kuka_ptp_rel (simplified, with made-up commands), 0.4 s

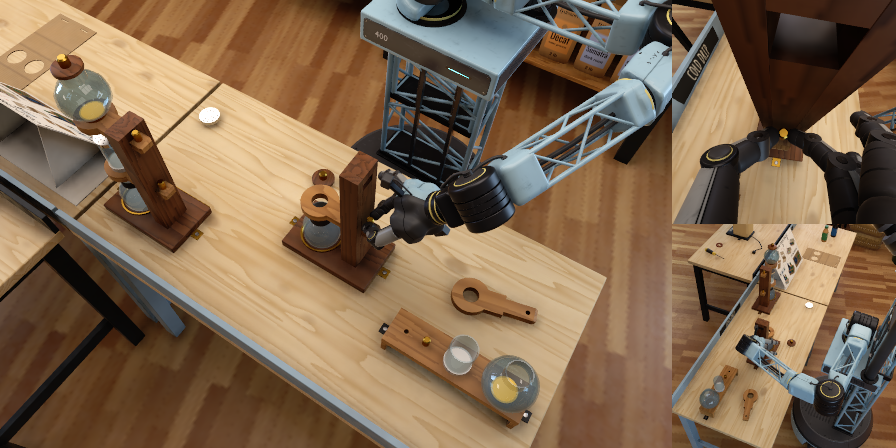R joints -91 83 -83 113 47 66 161, 550 194 199, 7 -65 -76, -99 -16 4, 9, tips 0 -18 176, 30 95 176, 0 14 178, -30 101 174. Torso joints 525. Camera 1036 487 1116, -40 -33 -86, -61 80 -2

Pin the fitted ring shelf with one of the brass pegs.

PTP_REL {A1 0.07, A2 0.46, A3 0.78, A4 0.01, A5 0.61, A6 -0.49, A7 0.28}
GRIP(0.0)
